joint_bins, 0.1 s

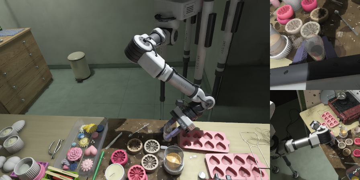R joints -21 105 -126 115 60 -105 -26, 585 338 48, 84 -22 -50, -26 -96 -1, 37. Torso joints 551. Camera 930 678 682, -42 -67 -61, -79 60 -11

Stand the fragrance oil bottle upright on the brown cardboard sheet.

128 128 128 128 128 128 128 149 128
